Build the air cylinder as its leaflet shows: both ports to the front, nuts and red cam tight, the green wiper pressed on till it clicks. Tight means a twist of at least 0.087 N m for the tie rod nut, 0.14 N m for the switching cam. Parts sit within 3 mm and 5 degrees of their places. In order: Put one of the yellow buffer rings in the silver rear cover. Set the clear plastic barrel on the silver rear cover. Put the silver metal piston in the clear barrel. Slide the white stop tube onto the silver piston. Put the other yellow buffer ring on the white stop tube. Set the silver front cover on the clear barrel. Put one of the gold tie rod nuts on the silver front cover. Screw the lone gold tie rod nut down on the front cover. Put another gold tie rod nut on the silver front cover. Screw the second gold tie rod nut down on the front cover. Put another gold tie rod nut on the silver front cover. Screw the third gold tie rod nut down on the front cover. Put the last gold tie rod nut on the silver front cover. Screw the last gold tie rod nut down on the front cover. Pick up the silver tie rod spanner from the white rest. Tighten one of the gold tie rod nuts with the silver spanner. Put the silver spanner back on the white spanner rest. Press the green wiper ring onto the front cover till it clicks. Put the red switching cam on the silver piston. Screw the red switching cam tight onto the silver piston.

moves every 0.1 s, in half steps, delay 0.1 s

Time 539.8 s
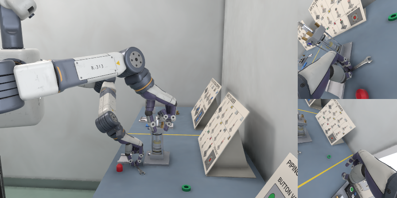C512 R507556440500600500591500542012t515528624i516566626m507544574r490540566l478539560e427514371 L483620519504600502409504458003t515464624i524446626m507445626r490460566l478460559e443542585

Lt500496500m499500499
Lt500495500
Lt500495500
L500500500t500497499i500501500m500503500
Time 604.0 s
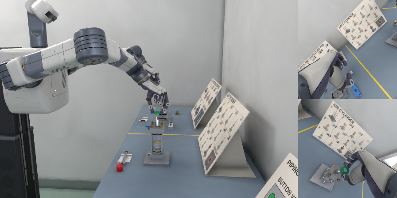C512 R507566535500600499599500490025t516524624i524565626m506564625r490543556l478542551e455497461 L502556629500600500404500528014t518474607i518432608m506457574r490459566l479461560e413515686

hold
hold
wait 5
R500504500
R501508502
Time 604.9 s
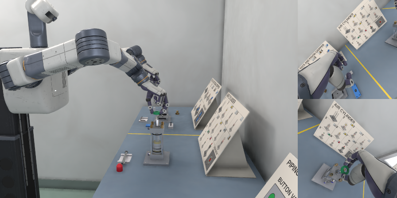C512 R507567536500600499599500490025t516524624i524565626m506564625r490543556l478542551e455498462 L502556628500600500404500528014t518474607i518432608m506457574r490459566l479461560e413516686

R503514501
R503518501
R500524500
R500528500
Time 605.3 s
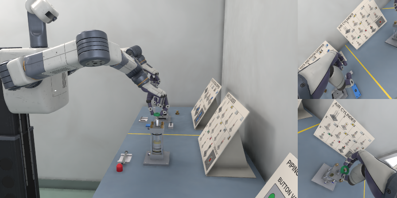C512 R508570536500600499599500490025t516524624i524565626m506564625r490543556l478542551e456500462 L502556628500600500404500528014t518474607i518432608m506457574r490459566l479461560e413516686

R500534500e505514504
R500536500e506512508
R500538500
R500536500
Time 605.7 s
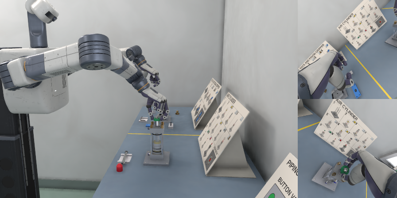C512 R508576536500600499599500490025t516524624i524565626m506564625r490543556l478542551e457502463 L502556628500600500404500528014t518474607i518432608m506457574r490459566l479461560e413516686

R500528500
R500516500
R500508500
hold
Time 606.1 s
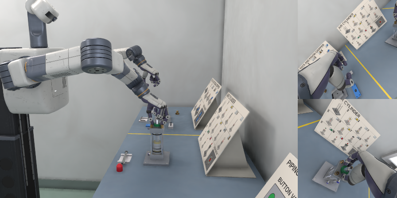C512 R508581536500600499599500490025t516524624i524565626m506564625r490543556l478542551e458505463 L502556628500600500404500528014t518474607i518432608m506457574r490459566l479461560e413516686

hold
hold
Rt500505499i499497499m500499500
Rt499500500i500499500m500499500
Rt500498500i500502500m500502500
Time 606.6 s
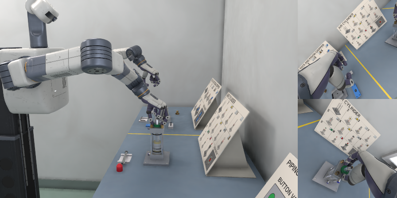C512 R508581536500600499599500490026t516524624i524565626m506565625r490543556l478542551e458505463 L502556628500600500404500528014t518474607i518432608m506457574r490459566l479461560e413516686

Rt500496500i500504500m500504500
Rt500494500i500509500m500509500r500499502l500499501
Rt500497500m500507500r500497503l501498505
Rt500501500i500504500r500498506l500499503
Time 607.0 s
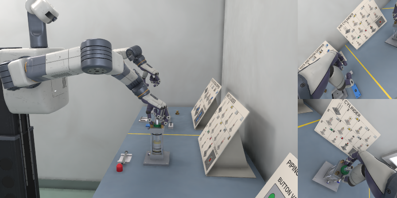C512 R508581536500600499599500490039t515518624i524573626m506573625r490541558l478541553e458505463 L502556628500600500404500528014t518474607i518432608m506457574r490459566l479461560e413516686

Rt500502500r500499504l501499505
R498496501i500499500l501499504
R498490501r500500502
R498486501503500501500r500500502
